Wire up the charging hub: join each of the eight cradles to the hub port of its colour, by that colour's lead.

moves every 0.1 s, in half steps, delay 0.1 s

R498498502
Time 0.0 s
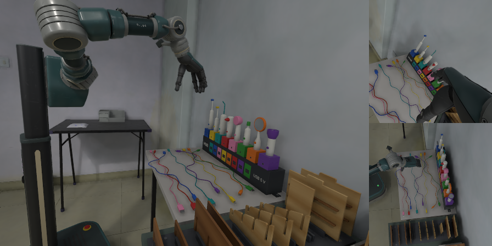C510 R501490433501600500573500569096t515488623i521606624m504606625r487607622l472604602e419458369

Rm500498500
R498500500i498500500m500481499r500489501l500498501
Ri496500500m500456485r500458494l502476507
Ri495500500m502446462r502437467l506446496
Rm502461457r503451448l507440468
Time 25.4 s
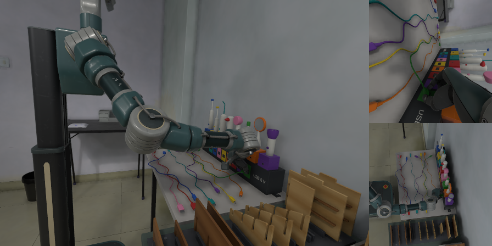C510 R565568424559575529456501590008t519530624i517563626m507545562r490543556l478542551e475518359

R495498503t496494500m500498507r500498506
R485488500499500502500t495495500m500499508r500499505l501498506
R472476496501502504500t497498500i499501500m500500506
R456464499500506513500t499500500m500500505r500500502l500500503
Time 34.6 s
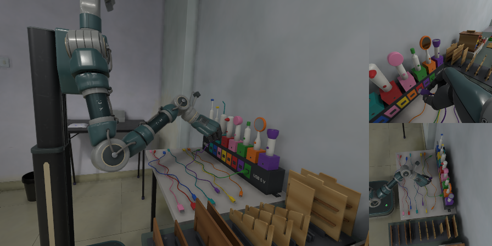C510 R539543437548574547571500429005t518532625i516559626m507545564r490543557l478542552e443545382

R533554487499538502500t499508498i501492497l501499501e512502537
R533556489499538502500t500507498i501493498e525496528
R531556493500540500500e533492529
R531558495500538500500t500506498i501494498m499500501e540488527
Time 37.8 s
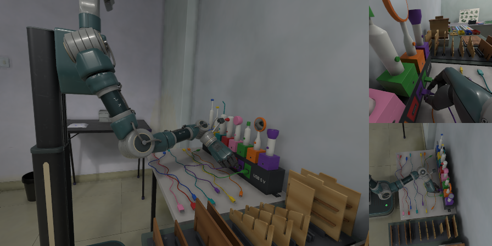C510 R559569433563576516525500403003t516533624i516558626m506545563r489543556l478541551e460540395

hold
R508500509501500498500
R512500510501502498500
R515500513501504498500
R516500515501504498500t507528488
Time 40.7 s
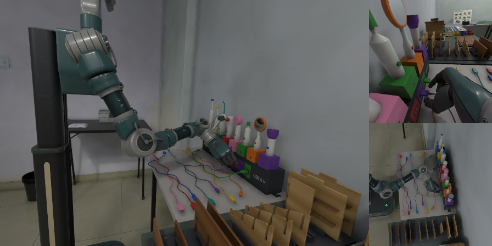C510 R557565433564576513520500402013t514527624i515568626m506544570r490541561l478540556e460540398

R439462521500468500500m500500502r500499503l500500502e467512450
R437468537501464498500m500500502l500500502e471510458
R439478551501462498500r500501501l500500501e474508467
R444486560500462500500r500501501e482504476
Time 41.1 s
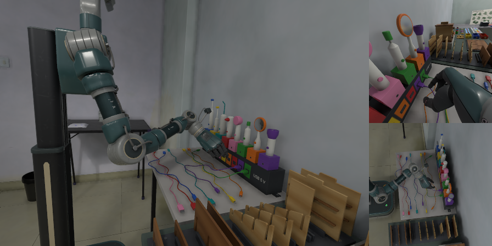C510 R543557441558575531547500412013t514527625i515567626m506543573r490539565l478539560e452543386

R449492566500462500500r500501501e488502484
R452496569500462500500e491502489
R454500570500462500500e494500492
R456500570500462500500e500498494
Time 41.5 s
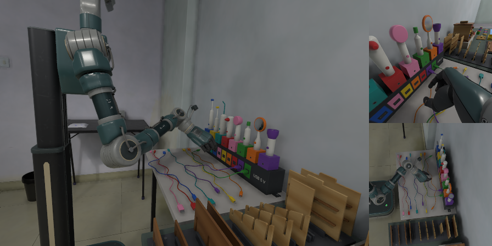C510 R532556456547576545570499428013t514527625i515567626m506543574r490540566l478539560e450543383

R456500570501462498500e504498495
R457500573501462498500e507498498
R457500573500462500500e510498503
R457498573500462500500e511496505
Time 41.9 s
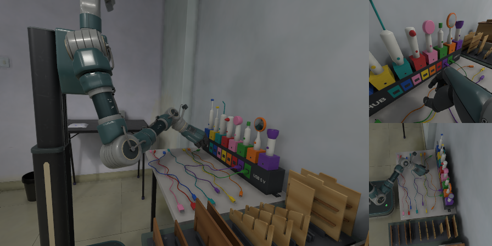C510 R523557472533575557587498451013t514527625i515567626m506543574r490540566l478539560e451543383

R459498573500462500500e515494507
R459500573500462500500e518494510
R459502573500462500500e521494513
R461502574502462501500e523492515
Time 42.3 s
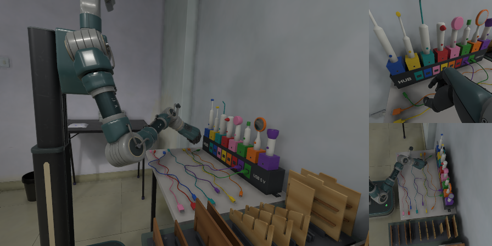C510 R513557488516576563597498478013t514527625i515567626m506543574r490540566l478539560e455542386

R462508572502462501500e524490518
R464516571500462500500e525490520
R469532568501462498500e525488520
R475546561501462498500
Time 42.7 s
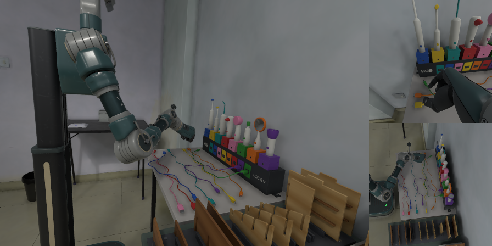C510 R505561504498575566600498506013t515527625i515567626m506543574r490540566l478539560e460540391

R485554542500468500500
R495552524500474500500
R499544510500484500500
R501530504
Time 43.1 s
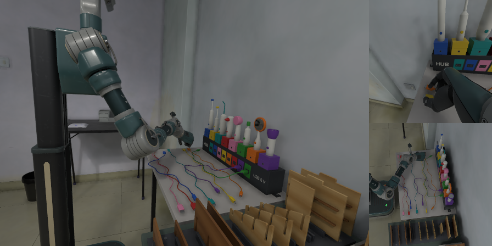C510 R504571510485575564597498525013t515527625i515567626m506543574r490540566l478539560e464537393

R499516502500498500500
hold
hold
hold
R496496505498500506500t501498500i500501500
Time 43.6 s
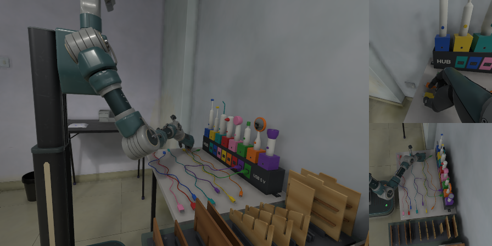C510 R504574511484575564596498526013t515527625i515567626m506543574r490540566l478539560e464537393

R497492511496498513500
R495492517493494517500
R494494519492494519500
R495498515495496517500e530480519
